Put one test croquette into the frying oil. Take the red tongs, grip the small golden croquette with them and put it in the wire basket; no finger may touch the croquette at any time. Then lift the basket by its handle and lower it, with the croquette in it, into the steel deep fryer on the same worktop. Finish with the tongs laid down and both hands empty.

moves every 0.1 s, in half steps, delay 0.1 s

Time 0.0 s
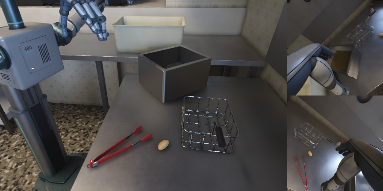C534 R465534371500600500597500476093t515490622i521603619m504605623r487605619l472601598e359517370 L473531495500600500403500523093t515510622i521397619m504395623r487394619l472398598e430542563

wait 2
Li501500500r500508502l500502501
Li502500500m501500500r500536501l501519507
Li502500500m502500500r501558485l504543503
Lr503561465l508561482
Lr504539462l509549468
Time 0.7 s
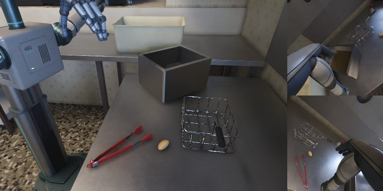C534 R465534371500600500597500476093t515490622i521603619m504605623r487605619l472601598e359517370 L473531495500600500403500523093t515510622i523397619m505395623r487429620l473418605e430542563

Lr503517472l506526473
Lr501503489l503507484
Lt500499500i500501500m500501500r500501495l502502493
L512516481500500498500t500495501i500502501m500502501r500501496
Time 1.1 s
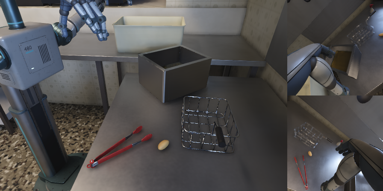C534 R465534371500600500597500476093t515490622i521603619m504605623r487605619l472601598e359517370 L473531495500600500403500523093t515510622i523397619m506395623r491468582l481467575e430542563

L532540451499498494500t500483502i500507502m500509501r500502496l502501496
L544556432497498490500t500496500i500503501m500504500r500501498l501500499
L548558427497500488500t500499499m500502499r500500499
L548558427497500488500t500502498i501500500m500502499
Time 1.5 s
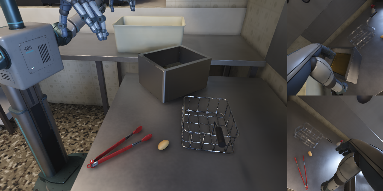C534 R465534371500600500597500476093t515490622i521603619m504605623r487605619l472601598e359517370 L479539486504600500403504522083t515499623i523402621m506401624r491469578l482468570e433543561

L546560428497498488500t500498499m500504499
L546560428497498488500t500496500i500506502m500505500e533506467
L546560428497498488500t500495501i500498500
L548560427497498488500t501481500i499505501m500509500r500501496l501500498
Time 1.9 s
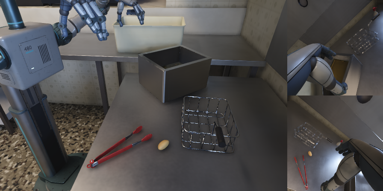C534 R465534371500600500597500476093t515490622i521603619m504605623r487605619l472601598e360517370 L489551471512599499403512521082t515500622i524402621m506404623r491469578l482468570e439543555

L548560427497500488500t500496500i500505501m500505500r500500499l500500501
L546558428497500488500t500499499i500510502m500505500
L546560428497498488500t499504499i500508501e536510449
L548560427495498488500t500489499i499512501m500508499r500501498l501500499
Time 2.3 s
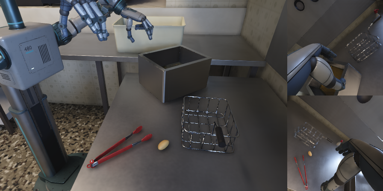C534 R465534371500600500597500476093t515490622i521603619m504605623r487605619l472601598e360517370 L499564455520598497404520521067t515491622i524409622m506411623r491469578l482468570e446543545

L548560427495498488500t500498500i500506500m501505500r500501500l501499501
L548560427497500488500t500499500i500504500m501505500r500500501
L546560428497500488500t500502501i501502500m500504501r500500501
L548560427497498488500t500499500i500504500m500505500e526524429
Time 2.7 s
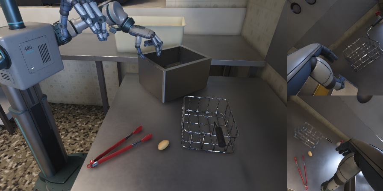C534 R465534371500600500597500476093t515490622i521603619m504605623r487605619l472601598e359516370 L510577439527596495406528520056t515488622i523418623m506417623r491469578l482468570e453545532

L548560427497498488500t500496500i500504500m500505500r500500499e524528428
L548560429497498488500t500495500i500504500m500505500e519530424
L548560427497498488500t500495500i500505500m500505500
L548560427497500488500t500491500i500505500m500505500
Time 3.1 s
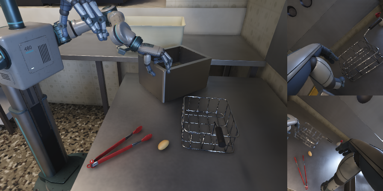C534 R465534371500600500597500476093t515490622i521603619m504605623r487605619l472601598e359516370 L520590423535594494408535518048t515486622i524422623m506423623r491469579l482468571e458550516

L546558428495500488500t500493499i500505500m500504499r500500498l500500499
L546560430495498488500t502479494i499512498m499512497r500501496l501501497
L548558429497498486500t500500499i500502500m500501500r500500499l500500501
L548560429497498488500t501488497i499507499m500506499r500501498l501500499e481556399
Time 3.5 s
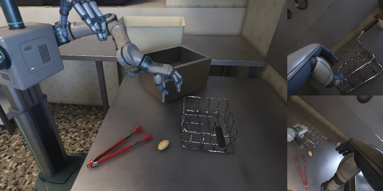C534 R465534371500600500597500476093t515490622i521603619m504605623r487605619l472601598e360517370 L530603408542591493411542517029t516475621i523430623m506430622r491469577l482468569e459558498

L546558430497498488500t499508503i501494501m501494502r500500501l500499502e467566397
L534544449497500490500m500496501
L516520474
Li500498500
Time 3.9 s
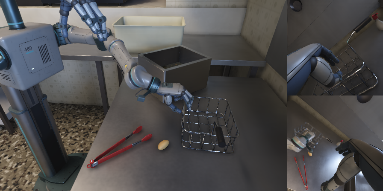C534 R465534371500600500597500476093t515490622i521603619m504605623r487605619l472601598e360517370 L539614394547588492414548516025t516471621i523432623m506431622r491469577l482468569e453570478

hold
hold
hold
hold
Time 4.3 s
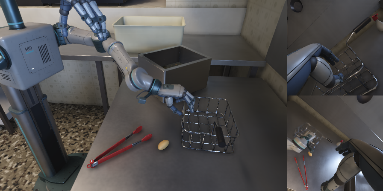C534 R465534371500600500597500477093t515490622i521603619m504605623r487605619l472601598e360517370 L540615393549587491415550515034t515477622i524428623m506428623r491469578l482468570e452571476

hold
L500498500
hold
hold
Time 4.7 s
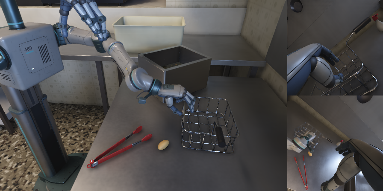C534 R465534371500600500597500476093t515490622i521603619m504605623r487605619l472601598e360517370 L540615393549587491415550515034t515477622i524428623m506428623r491469578l482468570e452570476

hold
L502526496
L503550494t500498500
L503554494t500493499i500503500m500503500r500500499l501500500
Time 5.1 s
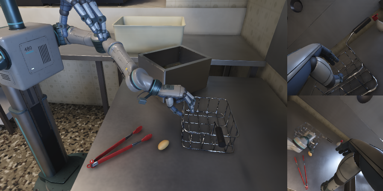C534 R465534371500600500597500476093t515490622i521603619m504605623r487605619l472601598e360517370 L540617392549587491415550515034t515477622i524428623m506428623r491469578l482468570e452572475

L502544496t500496500i500504500m500504500r500499500
L500538500t501489497i499506499m500506498r500500498l501500499
L500534502t500501500i500501500m500501500r499500500l500500501
L500522502500502500500i501500500r500501500
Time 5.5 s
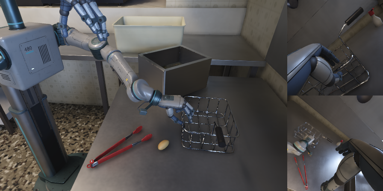C534 R465534371500600500597500476093t515490622i521603619m504605623r487605619l472601598e360517370 L541627391549587491415550515024t515471621i523432623m506432622r492468578l482468570e449578471

Li501499500m500499501
hold
hold
hold
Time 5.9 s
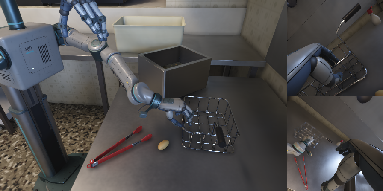C534 R465534371500600500597500476093t515490622i521603619m504605623r487605619l472601598e360517370 L541630392549587491415550516026t515473622i524432623m506432623r491469578l482468570e448579471

hold
hold
hold
L500498500
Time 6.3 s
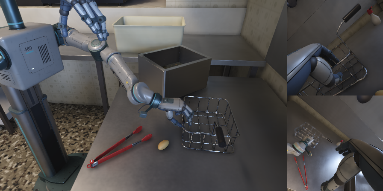C534 R465534371500600500597500476093t515490622i521603619m504605623r487605619l472601598e360517370 L541630392549587491415550516026t515473622i524432622m506432623r491469578l482468570e448579471

hold
hold
hold
Lt500495500i500502500m500505500
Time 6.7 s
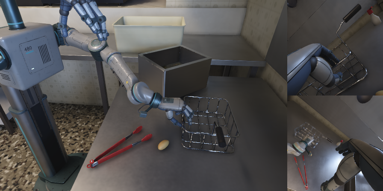C534 R465534371500600500597500476093t515490622i521603619m504605623r487605619l472601598e360517370 L541630392549587491415550516026t515473622i524432622m506432623r491469578l482468570e448579471

hold
Lm500505500
Lt500496500i500502500m500505500
Lt500501500m500505500
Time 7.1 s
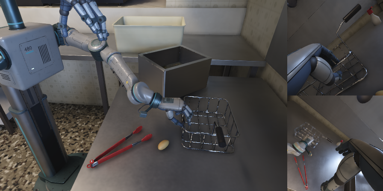C534 R465534371500600500597500476093t515490622i521603619m504605623r487605619l472601598e360517370 L541630392549587491415550516019t515469622i524434623m506437623r491469578l482468570e448579471

Li500502500m500505500
Li500502500m500505500
Li500502500m500505500
Li500502500m500505500
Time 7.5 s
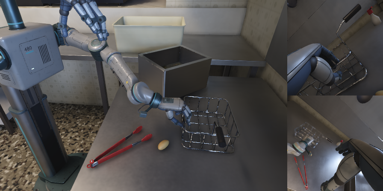C534 R465534371500600500597500476093t515490622i521603619m504605623r487605619l472601598e360517370 L541630392549587491415550516016t515470622i524436623m506442623r491469578l482468570e448579471

Lt500499500i500498500m500501500r500500499
Lt501487496i499504499m500505497r500500498l501500499
Lt500495500i500503500m500502500r500499500l501500500
Lt500501500i500502500
